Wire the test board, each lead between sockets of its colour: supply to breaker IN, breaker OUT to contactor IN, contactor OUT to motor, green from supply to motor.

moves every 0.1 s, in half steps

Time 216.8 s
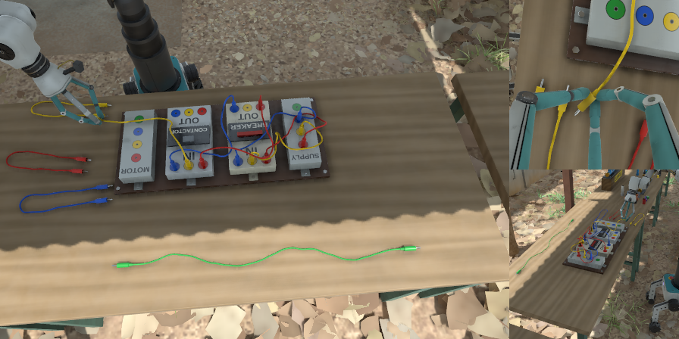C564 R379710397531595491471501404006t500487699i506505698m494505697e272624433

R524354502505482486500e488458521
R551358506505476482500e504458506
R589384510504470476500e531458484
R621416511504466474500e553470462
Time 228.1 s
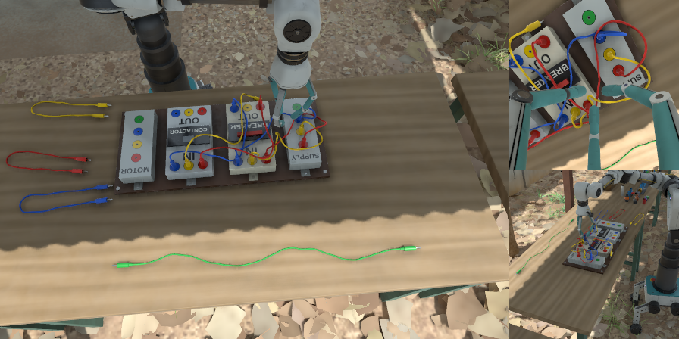C564 R513681375499600500554500416025t500481699i516510700m483510699e424608404

hold
hold
hold
hold
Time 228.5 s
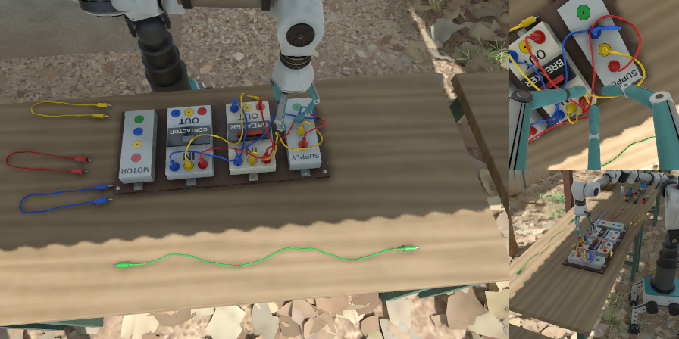C564 R513680373500600500554500416025t500481699i516510700m483510699e425608402

hold
hold
hold
hold
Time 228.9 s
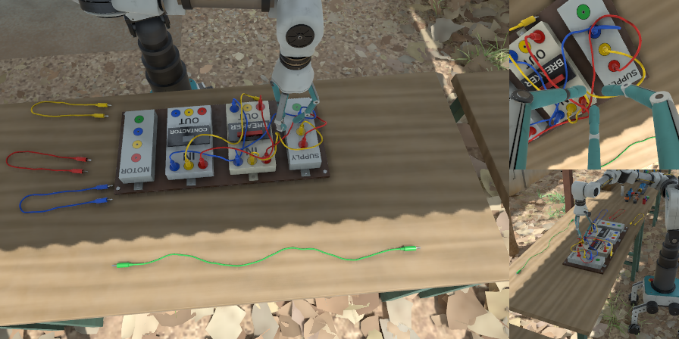C564 R513680373500600500554500416025t500481699i516510700m483510699e425609402

R482498525
R464500553498498500500
R442498584492490499500e419438458
R426498606484480499500e411422466
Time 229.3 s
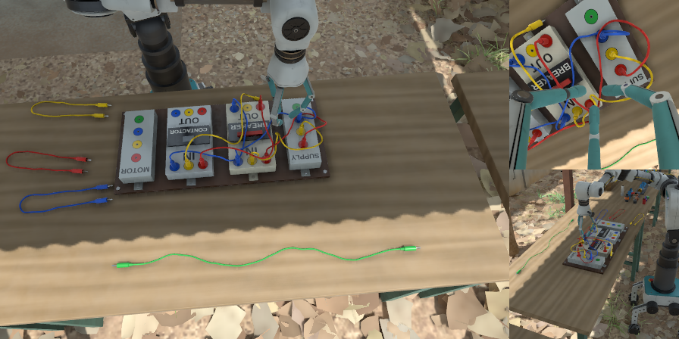C564 R510681379500600498555499416025t500481699i516510700m483510699e419604398

R415498623472466500500e417410484
R409502633462454503500e430406505
R410510637456446505500e452410526
R412520635454444507500e475418542
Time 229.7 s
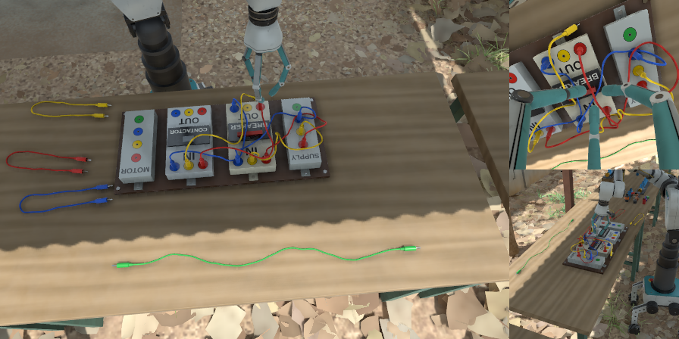C564 R498681396502598481570485431025t500481699i516510700m483510699e407589398

R422540616459450509500
R438560591465458511500
R460572559475472510500
R480574534486484507500
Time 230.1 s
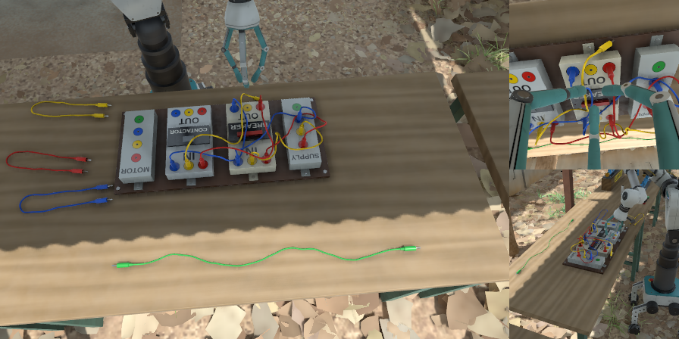C564 R488688410504592462585477453025t500481699i516510700m483510699e409582405

R491556515
hold
hold
hold
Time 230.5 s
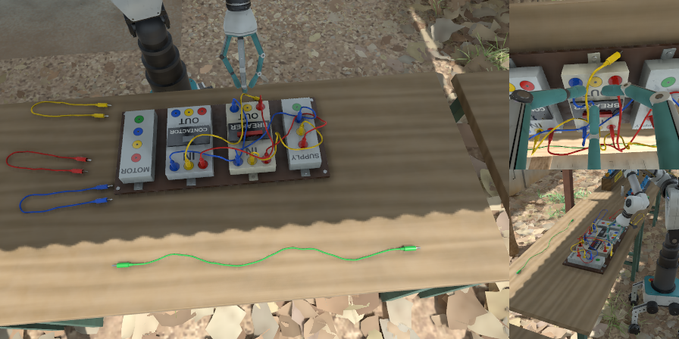C564 R486695412504591460587477456025t500481699i516510700m483510699e411584405

hold
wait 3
R502498502
R504498502
hold
